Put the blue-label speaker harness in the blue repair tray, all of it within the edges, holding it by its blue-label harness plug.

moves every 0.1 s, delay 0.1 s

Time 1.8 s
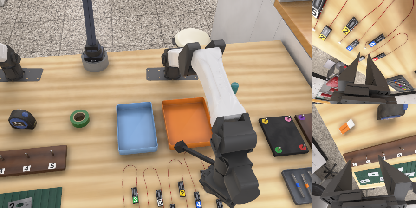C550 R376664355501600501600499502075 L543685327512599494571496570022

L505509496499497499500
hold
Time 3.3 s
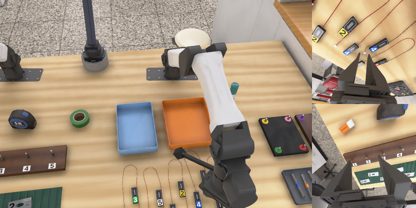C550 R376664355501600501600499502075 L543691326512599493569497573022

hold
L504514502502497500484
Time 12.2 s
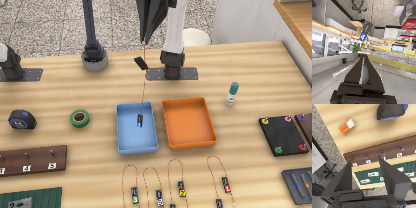C550 R376664355501600501600499502075 L498588358475544414596501472006

L480507531503509498500
L487507523503506498500
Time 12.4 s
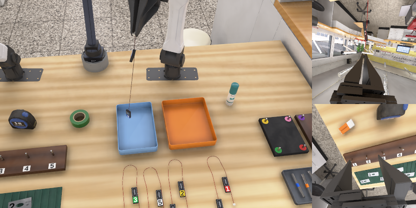C550 R376664355501600501600499502075 L493588363469544416594500466006

hold
hold
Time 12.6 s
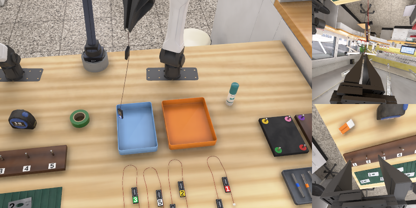C550 R376664355501600501600499502075 L491588366466544417593500463006

hold
hold
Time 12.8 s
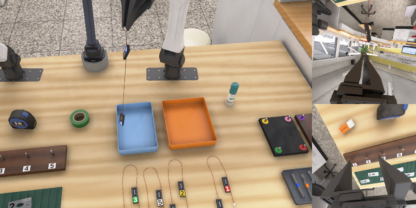C550 R376664355501600501600499502075 L490588367466545417593500462006

hold
hold
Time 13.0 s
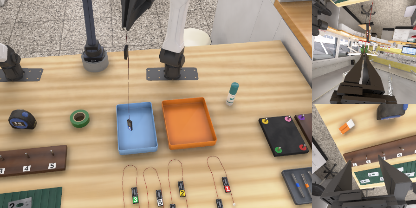C550 R376664355501600501600499502075 L491588367466545417593500462006

hold
hold
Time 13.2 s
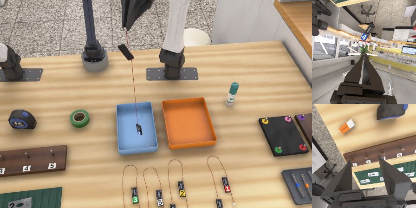C550 R376664355501600501600499502075 L491588367466545417593500462006

hold
hold
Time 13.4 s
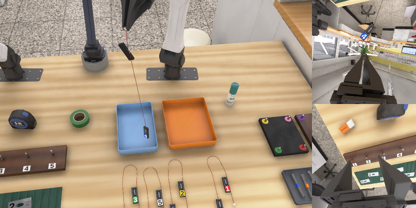C550 R376664355501600501600499502075 L491588367466545417593500462006

hold
L501510504503499498500
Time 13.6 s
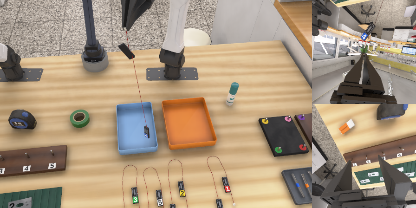C550 R376664355501600501600499502075 L491588367466545417593500462006

L500516502505499497500
L501528502509499495500
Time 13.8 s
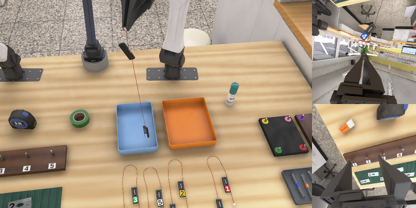C550 R376664355501600501600499502075 L491588367466545417593500462006

L502538502512498494500
L503546505514499494500
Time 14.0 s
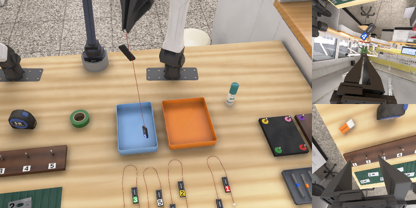C550 R376664355501600501600499502075 L490591366467548419593500462006

L503552512516500493500
L502555528516503493500
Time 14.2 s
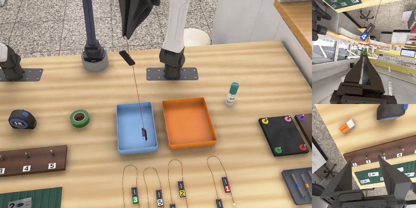C550 R376664355501600501600499502075 L490596366469553421593499463006

L499553548516506493500
L495545574514513494500
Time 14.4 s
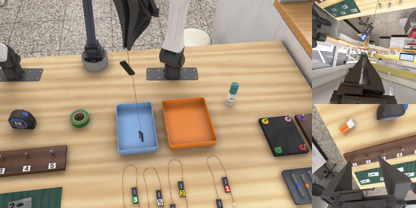C550 R376664355501600501600499502075 L491605367470560426592499462006

L491537595512519494500
L490529608510525495500
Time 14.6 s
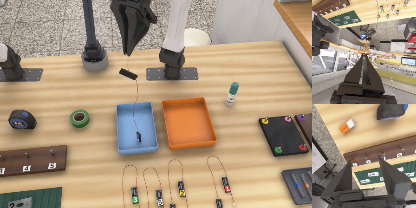C550 R376664355501600501600499502075 L489611376467565432590499456006

L491523612508529495500
L495519602507530495500
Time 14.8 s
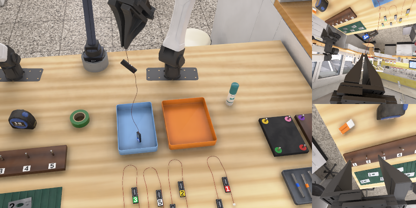C550 R376664355501600501600499502075 L486613390459567438583499444006

L499518587506529494500
L503526566507523492500
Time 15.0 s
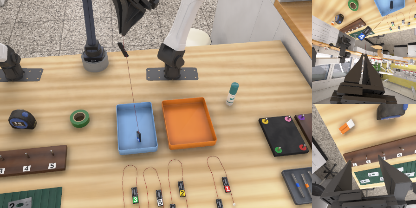C550 R376664355501600501600499502075 L484614404449567447572500431006

L505534546508516489500
L507533528508509489500
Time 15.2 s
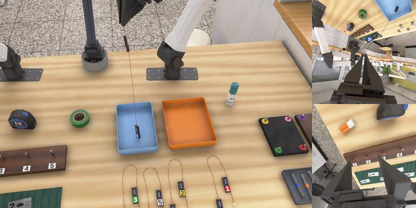C550 R376664355501600501600499502075 L483616414443569455562500421006

L507526515
L506516508
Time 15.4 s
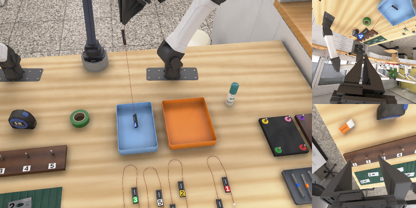C550 R376664355501600501600499502075 L483621418444573461557500418006

hold
hold
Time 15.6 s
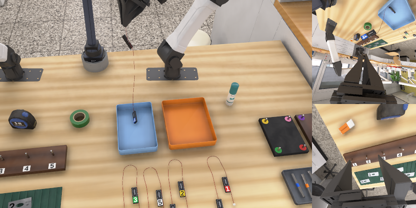C550 R376664355501600501600499502075 L484622419445575462557500418006

hold
hold
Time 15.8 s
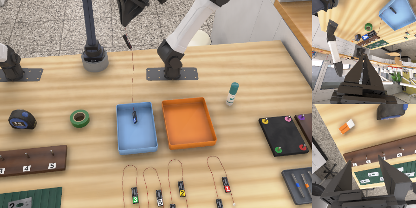C550 R376664355501600501600499502075 L484622419445575462557500418006

hold
hold
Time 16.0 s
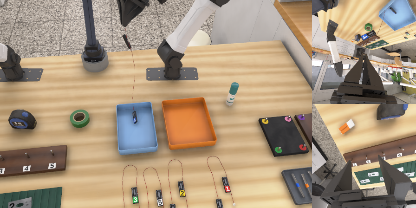C550 R376664355501600501600499502075 L484622419445575462557500418006

hold
hold
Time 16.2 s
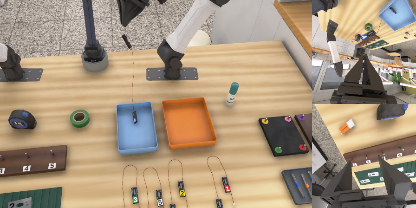C550 R376664355501600501600499502075 L484622419445575462557500418006

hold
hold
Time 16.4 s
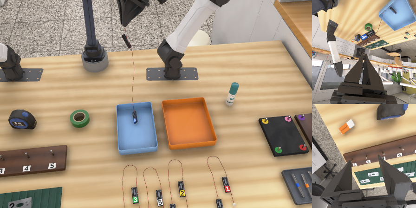C550 R376664355501600501600499502075 L484622419445575462557500418006

hold
hold
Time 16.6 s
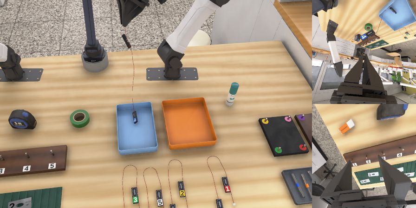C550 R376664355501600501600499502075 L484622419445575462557500418006

hold
hold
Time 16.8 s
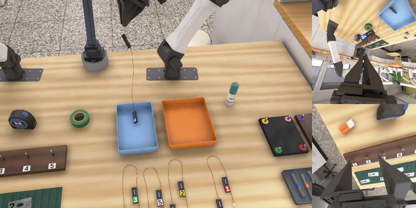C550 R376664355501600501600499502075 L484622419445575462557500418006

hold
hold
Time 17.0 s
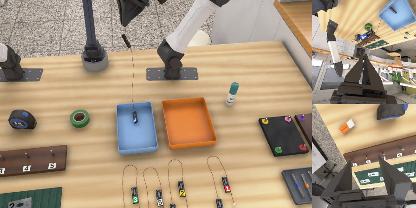C550 R376664355501600501600499502075 L484622419445575462557500418006

hold
hold
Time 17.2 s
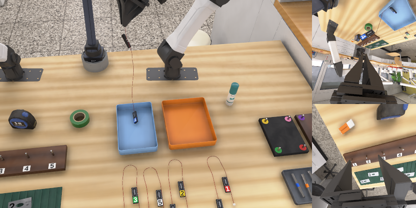C550 R376664355501600501600499502075 L484622419445575462557500418006

hold
hold
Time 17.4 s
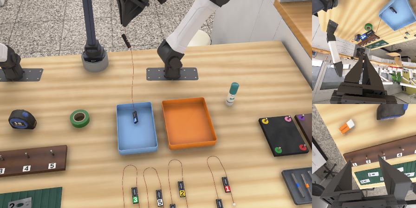C550 R376664355501600501600499502075 L484622419445575462557500418006

hold
hold
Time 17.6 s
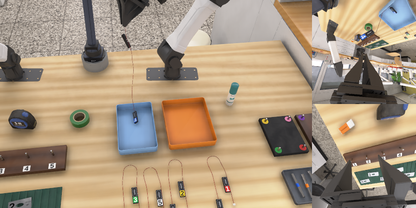C550 R376664355501600501600499502075 L484622419445575462557500418006

hold
hold
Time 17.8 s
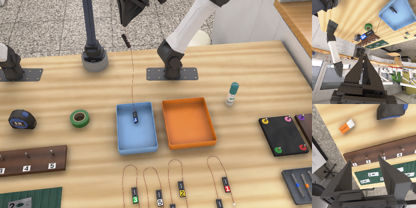C550 R376664355501600501600499502075 L484622419445575462557500418006

hold
hold
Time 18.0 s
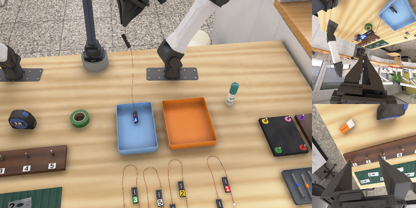C550 R376664355501600501600499502075 L484622419445575462557500418006

hold
hold
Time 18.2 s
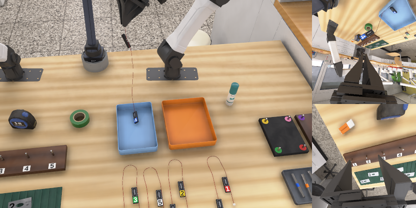C550 R376664355501600501600499502075 L484622419445575462557500418006

hold
hold
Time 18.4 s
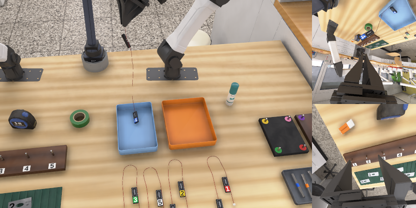C550 R376664355501600501600499502075 L484622419445575462557500418006

hold
hold
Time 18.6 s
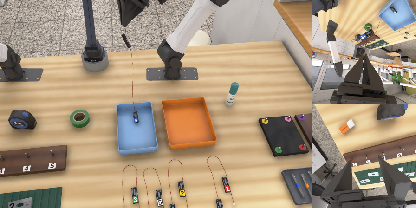C550 R376664355501600501600499502075 L484622419445575462557500418006

hold
hold
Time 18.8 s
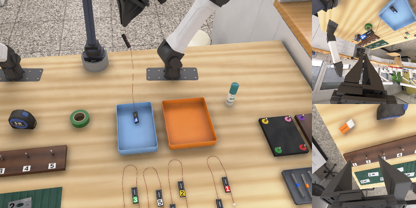C550 R376664355501600501600499502075 L484622419445575462557500418006

hold
hold
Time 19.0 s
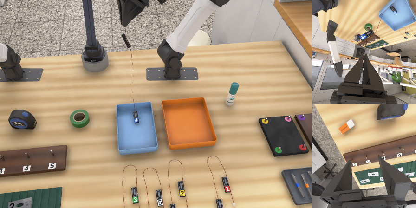C550 R376664355501600501600499502075 L484622419445575462557500418006

hold
hold
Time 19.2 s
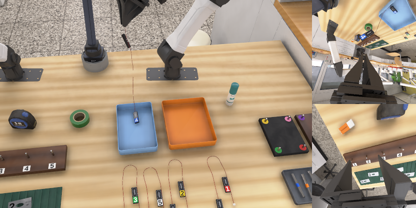C550 R376664355501600501600499502075 L484622419445575462557500418006

hold
hold
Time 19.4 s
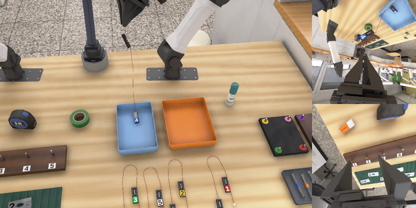C550 R376664355501600501600499502075 L484622419445575462557500418006

hold
hold
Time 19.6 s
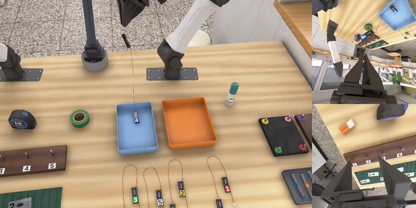C550 R376664355501600501600499502075 L484622419445575462557500418006

hold
hold
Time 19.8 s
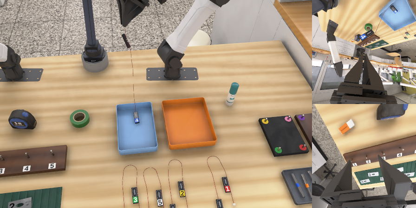C550 R376664355501600501600499502075 L484622419445575462557500418006

hold
hold
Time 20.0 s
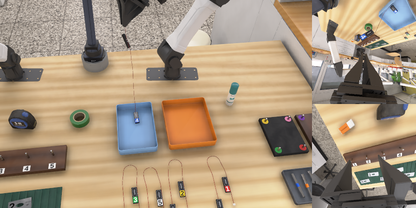C550 R376664355501600501600499502075 L484622419445575462557500418006

hold
hold
